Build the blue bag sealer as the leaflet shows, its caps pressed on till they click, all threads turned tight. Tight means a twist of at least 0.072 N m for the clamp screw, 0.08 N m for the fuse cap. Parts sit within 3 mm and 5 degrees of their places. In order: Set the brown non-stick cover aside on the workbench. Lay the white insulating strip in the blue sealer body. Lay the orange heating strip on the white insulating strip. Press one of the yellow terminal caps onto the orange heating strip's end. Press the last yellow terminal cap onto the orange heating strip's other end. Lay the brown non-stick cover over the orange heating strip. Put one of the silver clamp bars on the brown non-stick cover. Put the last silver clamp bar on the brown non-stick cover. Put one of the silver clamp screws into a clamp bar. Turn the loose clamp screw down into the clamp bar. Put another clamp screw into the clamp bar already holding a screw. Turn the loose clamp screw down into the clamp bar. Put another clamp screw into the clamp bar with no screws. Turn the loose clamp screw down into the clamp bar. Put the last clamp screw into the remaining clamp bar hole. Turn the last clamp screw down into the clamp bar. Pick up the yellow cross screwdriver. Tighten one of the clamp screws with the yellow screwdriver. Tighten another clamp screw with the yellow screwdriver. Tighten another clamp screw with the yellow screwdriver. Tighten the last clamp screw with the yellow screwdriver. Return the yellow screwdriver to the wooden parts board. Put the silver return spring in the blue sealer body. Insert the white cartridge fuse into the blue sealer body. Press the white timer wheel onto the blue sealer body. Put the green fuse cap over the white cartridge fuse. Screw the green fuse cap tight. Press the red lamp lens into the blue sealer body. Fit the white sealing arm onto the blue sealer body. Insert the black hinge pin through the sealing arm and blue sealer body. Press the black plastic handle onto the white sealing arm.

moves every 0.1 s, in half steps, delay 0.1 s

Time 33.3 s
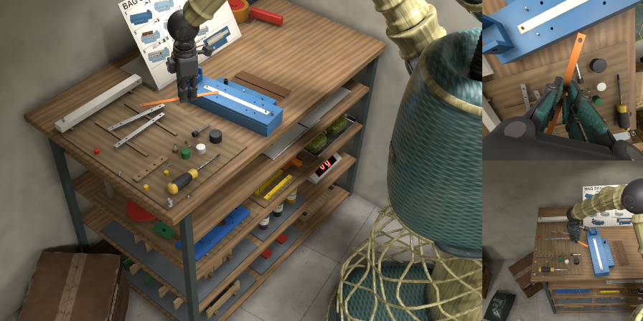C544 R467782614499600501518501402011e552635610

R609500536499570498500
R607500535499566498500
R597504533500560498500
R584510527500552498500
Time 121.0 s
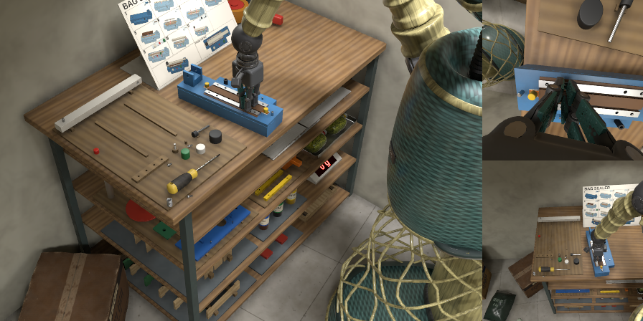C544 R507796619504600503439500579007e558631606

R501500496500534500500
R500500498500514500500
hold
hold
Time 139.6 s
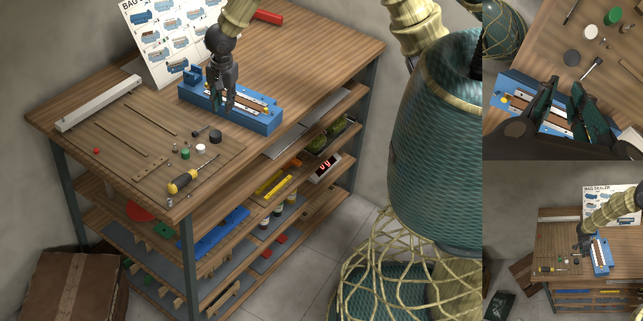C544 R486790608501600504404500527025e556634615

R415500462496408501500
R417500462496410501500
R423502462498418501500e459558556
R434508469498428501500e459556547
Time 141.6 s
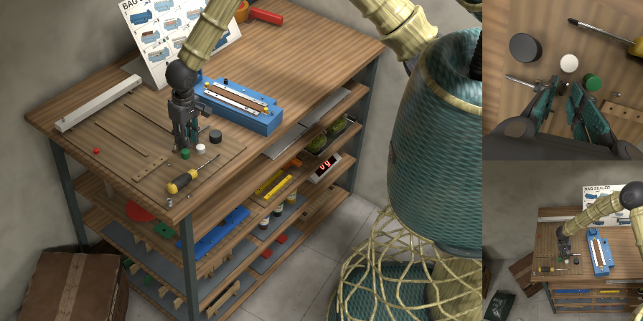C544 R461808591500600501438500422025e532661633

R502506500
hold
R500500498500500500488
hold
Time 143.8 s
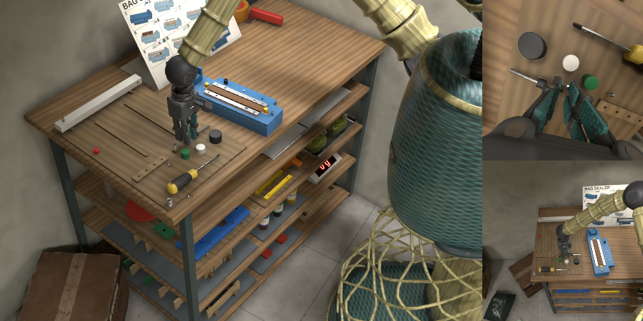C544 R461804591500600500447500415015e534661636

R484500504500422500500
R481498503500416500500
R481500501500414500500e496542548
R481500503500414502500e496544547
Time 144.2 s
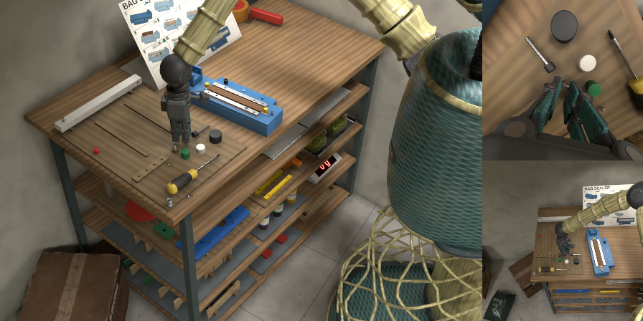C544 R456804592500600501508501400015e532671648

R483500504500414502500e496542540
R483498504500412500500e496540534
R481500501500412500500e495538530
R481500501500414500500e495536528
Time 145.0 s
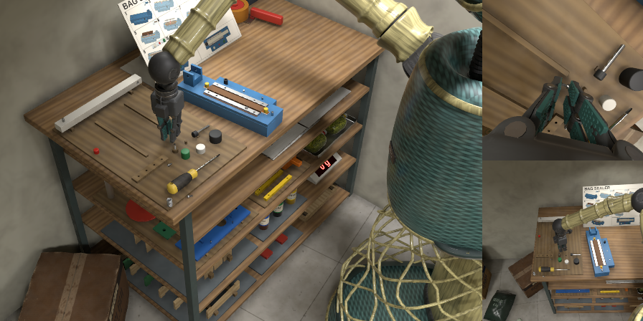C544 R449804594499600500596501472015e531686660

R481500501500412500500
R483500502500414500500
R484500504500416502500e496530516
R483498502500422502500e496532516
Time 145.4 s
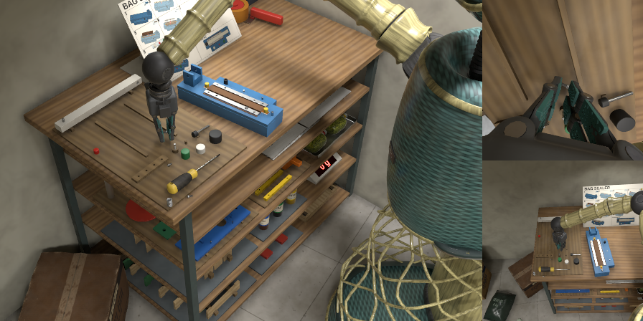C544 R444804594499600501591500543015e529693663

R487502503500436500500
R491504502500454500500
R496516499500474500500
R498528500500488500500
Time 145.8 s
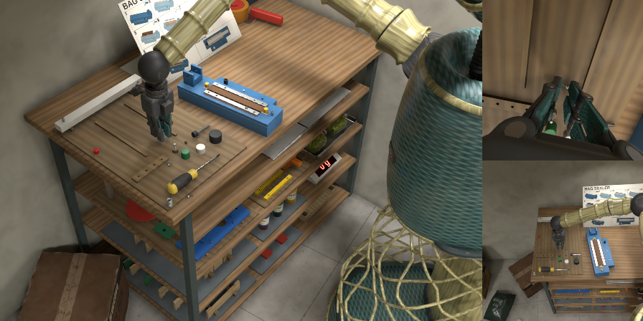C544 R442804595499600500567500575015e528697664

R498526500
R500514500
R502504499
hold
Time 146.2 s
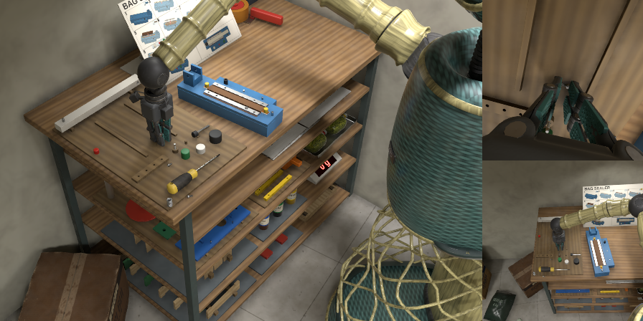C544 R441809595499600500562500578015e527699664

hold
hold
R500500500500500500510
hold
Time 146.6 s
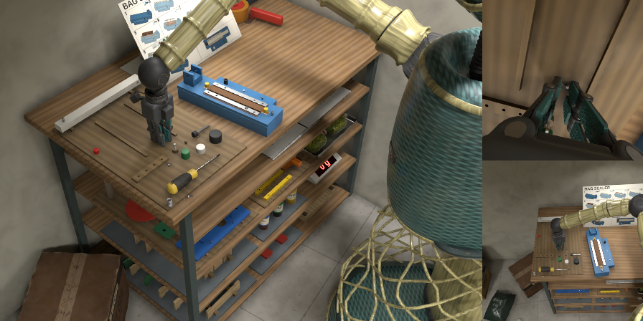C544 R441809595499600500563500578020e527699664

hold
hold
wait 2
R500482498500500500496
R500464498500502500500e509486504
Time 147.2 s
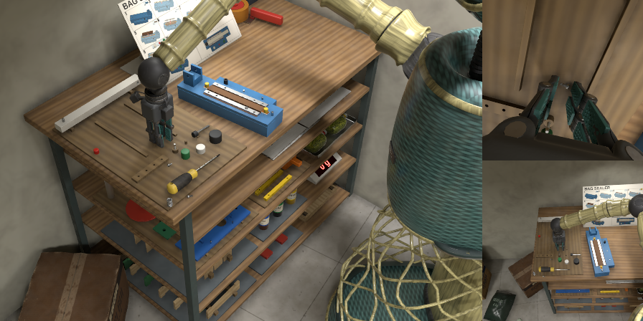C544 R441809595499600500563500578026e527699664

R499446498500514500500e512478503
R495442497500530500500e511470497
R489458495502552500500e503472486
R487482493500570500500
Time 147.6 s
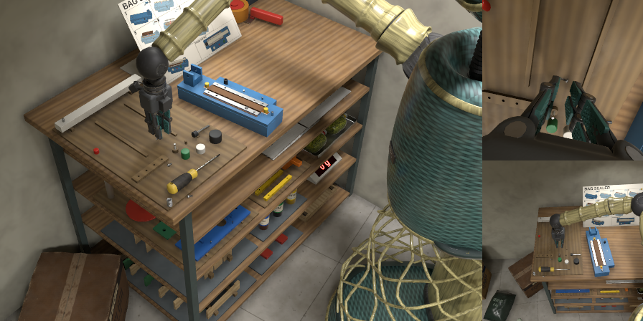C544 R441799595499600500571501571021e529695664

R484496492500584500500
R482498491500592500500e486478466
R482500491500596500500e486482466
R482500491500596500500e488478464
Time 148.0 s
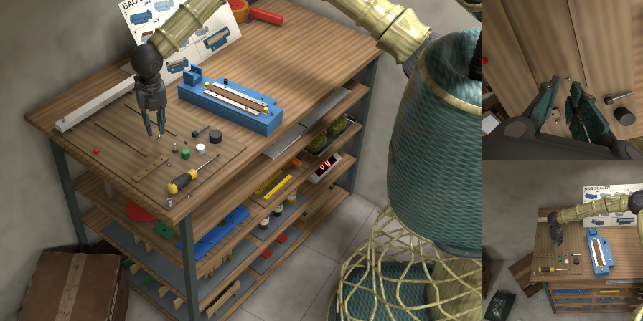C544 R438797593499600501598501519021e527690658

R482498491500594500500e488480464
R482498491500590500500e488480464
R485500492500576500500e490482466
R489502493500558500500e492488473
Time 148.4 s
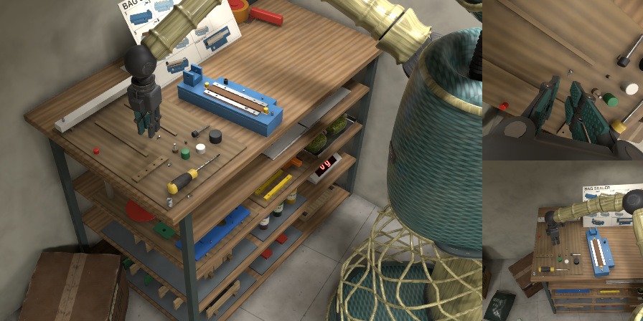C544 R433797591499600500583501445021e524685649

R495514497500536500500
R496522499500516500500
R500518500
hold
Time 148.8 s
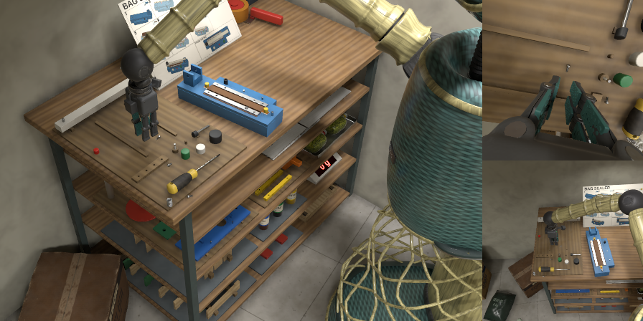C544 R432801590500600500569500427021e523685646

R502500499
hold
R500500500500500502496
R500500500497500505500
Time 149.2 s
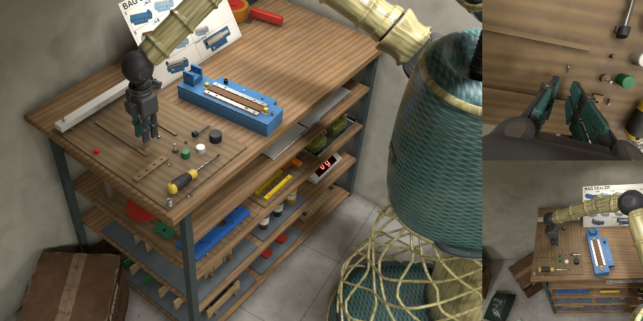C544 R432801590500600500569501428021e523685646

R503500503491500510500
R507498506483498518500
R510498509475498527500
R514498512466498535500e562518606
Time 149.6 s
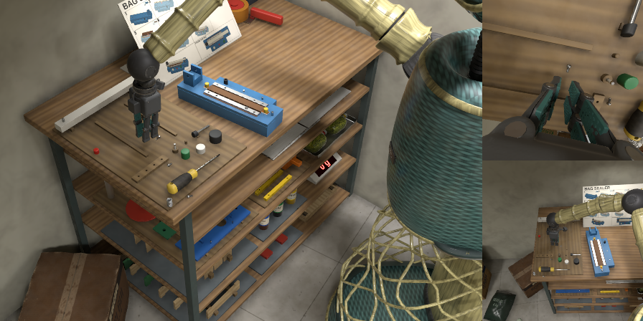C544 R433801591492599494569501428017e526685652

R515500512461496540500
R517502515459494541500
R517504515459496541500
R517510515459496539500
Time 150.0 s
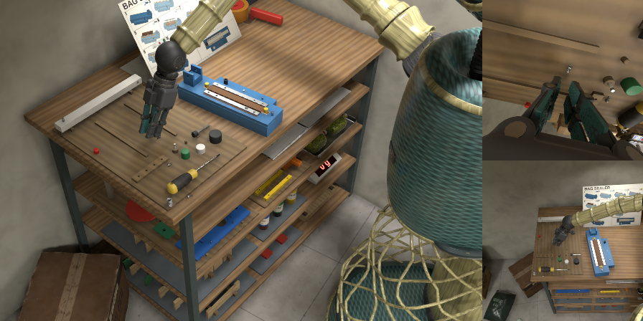C544 R435801594467589468571501430017e540690674

R517516513460496537500
R515520512465496532500
R512518511473498526500
R506512508483498518500
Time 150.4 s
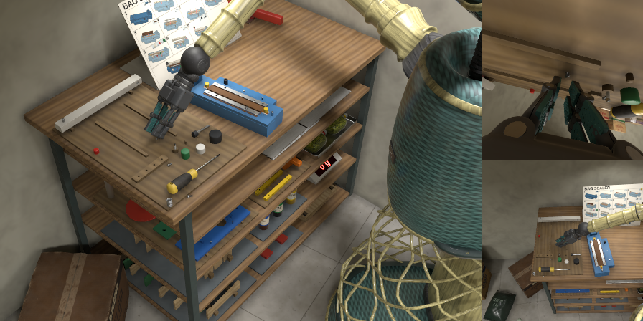C544 R439804596448565444573500432017e553709694

R503508503491498510500
R502506500
hold
R500506498
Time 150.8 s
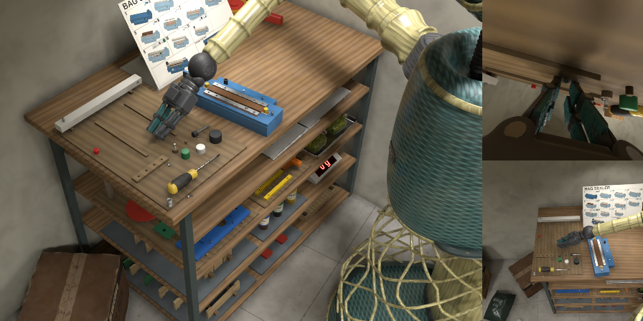C544 R440806598444556439574500433017e558722701

hold
hold
R502506500500500498491
R502506500500500498491
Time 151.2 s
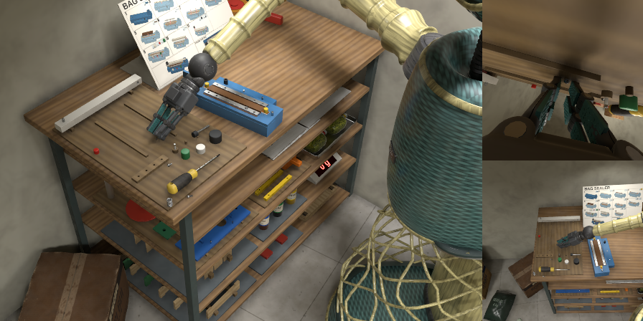C544 R440806598444555439574500433017e558723701

R502506500500500498491
R500504498500500500491
hold
hold
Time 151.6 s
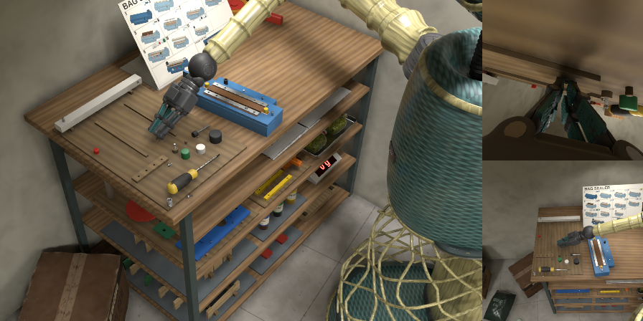C544 R440806598444555439574500432008e558723701

hold
hold
R500496498
R502484499502500499500
R507460504505500495500
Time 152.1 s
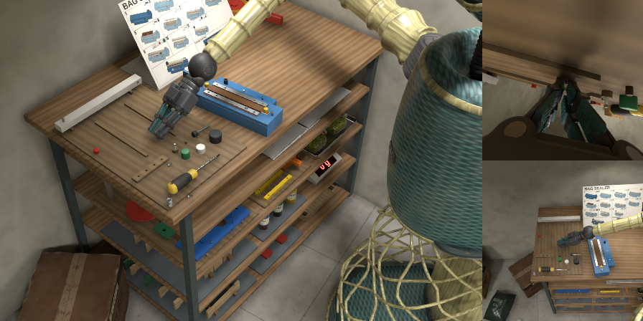C544 R440806598444555439574500432007e558723701

R516438510511498490500e518444501
R534426521524496479500e528440503
R551426536537494468500e531428500
R568436548550492457500e522414487
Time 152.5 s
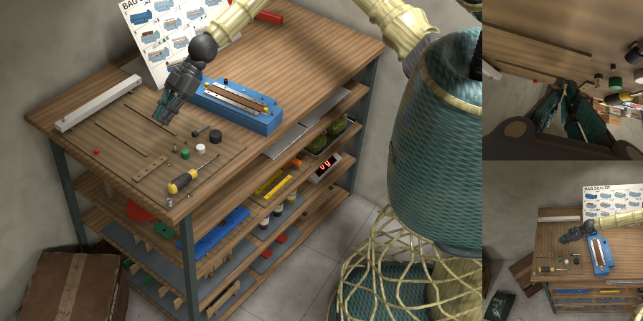C544 R445793602451568445575501434007e562713702

R582454558560492449500e505404470
R587474563567492447500e487400453
R587488565567490447500e472404441
R583496562566490451500e462412430
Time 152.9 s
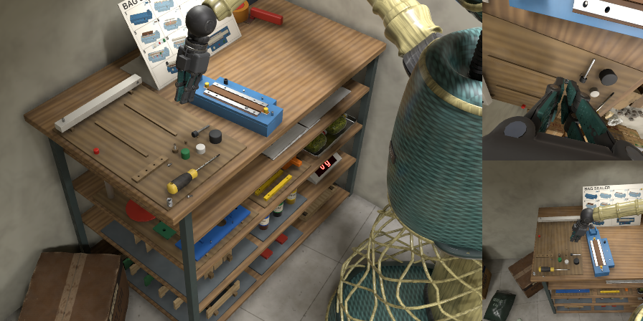C544 R462785615481596480579503439007e565694697

R578500559563492454500
R564510547553494464500e458428423
R545520534540496473500
R526534519523498483500
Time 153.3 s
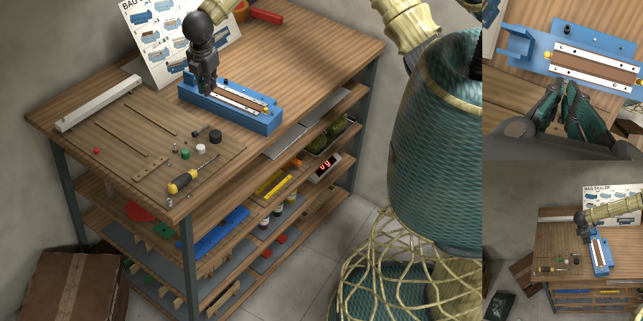C544 R476786626508598519583504444007e558678684

R512544509510498492500
R503532503
R500514500
R500504498
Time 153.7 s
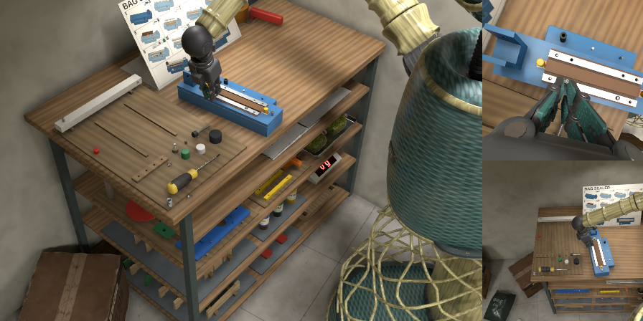C544 R478793628513595527584504445007e553676678

hold
hold
hold
hold
R500500498
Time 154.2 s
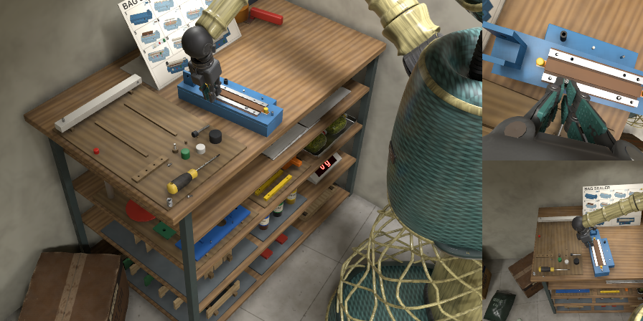C544 R478793628513595527584504445007e552676678

hold
hold
R500500498
R500502498
R499504496502502500500
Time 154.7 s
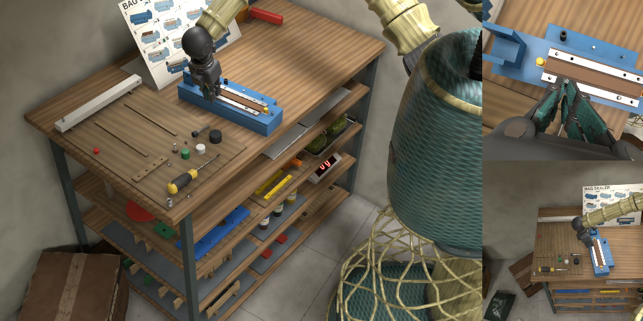C544 R478794628513595527584504445007e552677678

R499506496
R500506498
R500504500
R500504500
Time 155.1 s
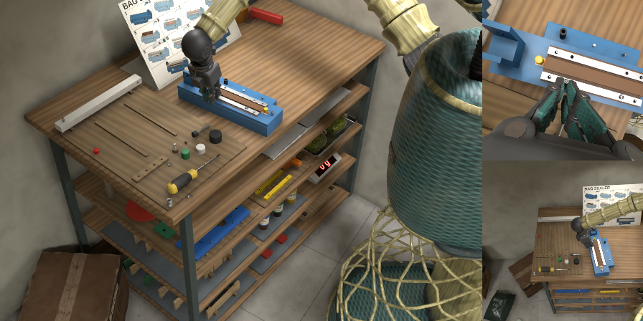C544 R478795628513595527583504445007e551677677

hold
R500502498
hold
hold
hold
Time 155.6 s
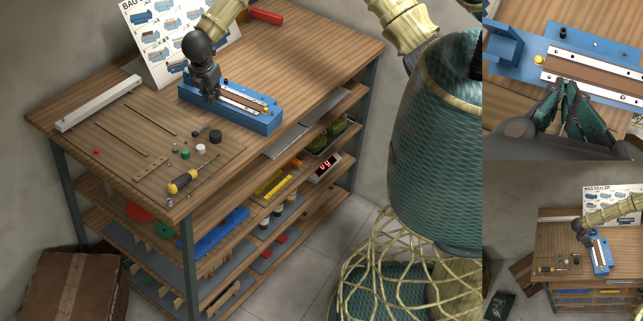C544 R478796628513595527583504445007e551677676

hold
R502500500
R502502500
hold
R500502498
hold
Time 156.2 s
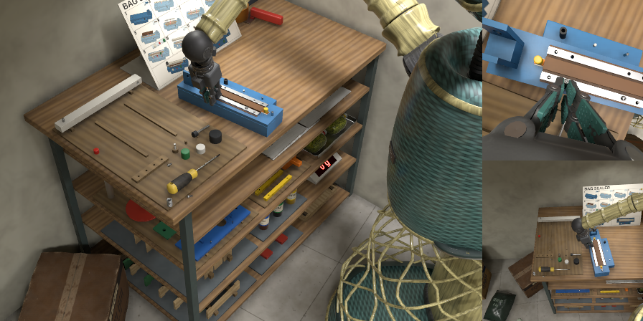C544 R478796628513595527583504445007e551677677

hold
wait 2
R500500500500500498510
R500500500500500498507
hold
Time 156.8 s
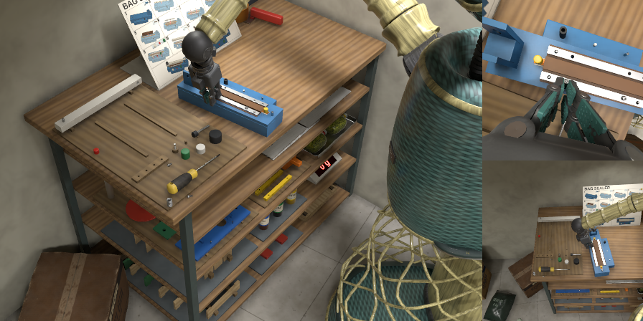C544 R478797628514595527583504445018e550677676

hold
R500494498500498502500e504504507
R500486498500496502500
R504484499498486501500
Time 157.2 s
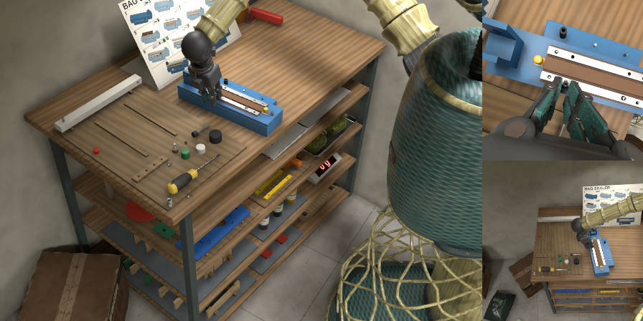C544 R478796628513595527583504445015e551677677

R507488498496470501500
R507492498493452502500e528506528
R508494500491434502500e539516543
R512496503489420501500e547524551
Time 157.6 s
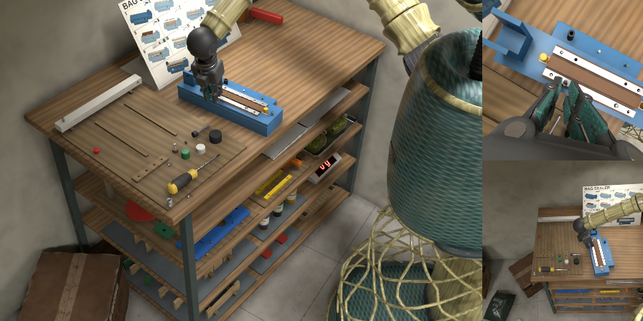C544 R480794628505596526595503470015e557678683

R514496503487414501500e554530557
R511496505488412499500e554536557
R511498507489412495500e550540554
R509498506489412493500e544542546
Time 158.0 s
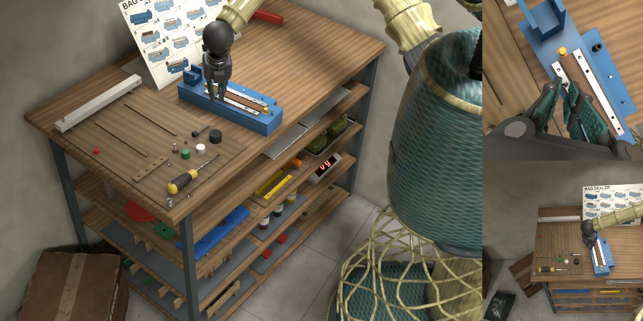C544 R482793629493598518597503525015e566683692

R509498506490412491500e539540541
R506496508490412489500e531538533
R506496510492412490500e521532524
R504498509495412488500e509526515
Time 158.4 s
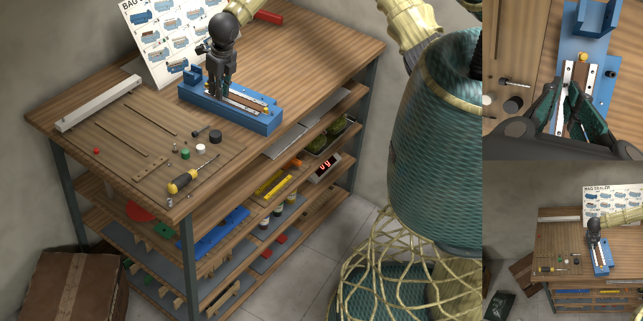C544 R484792631492600504555501583015e575694702

R502496509497412487500e500518508
R502498507499418487500e492512500
R500498506501428490500
R499500504502442492500
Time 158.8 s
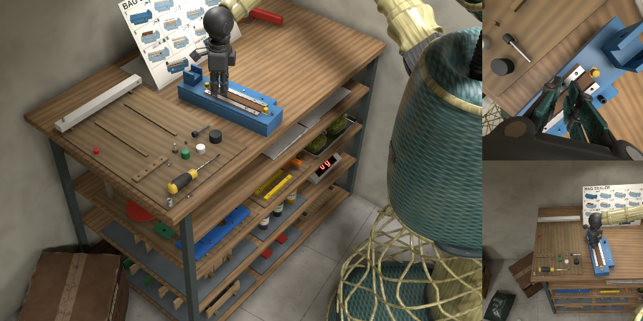C544 R484792633501600501497499600015e574696703

R500504502501462494500
R500506500501480496500
R500504500
hold
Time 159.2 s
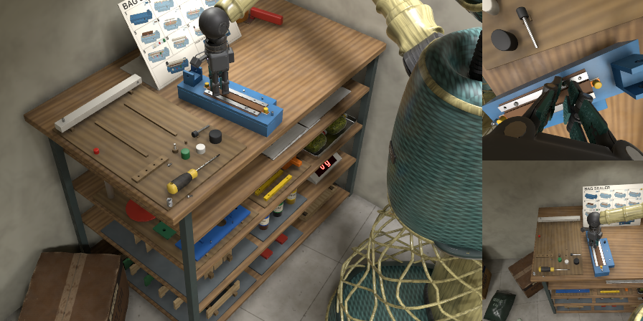C544 R484793634504600502472499596015e572696702

hold
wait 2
R500504498
R500506498
R500508500
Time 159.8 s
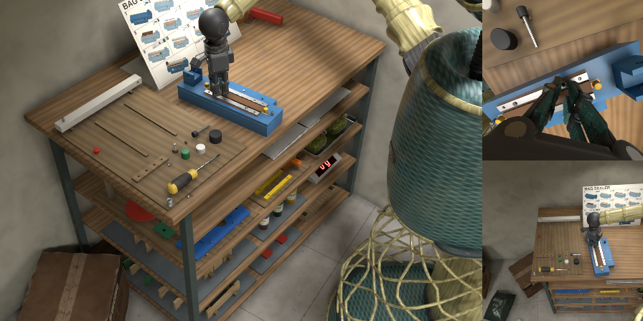C544 R484793634504600502472499596015e572696702

R500508500500500500485
hold
hold
hold
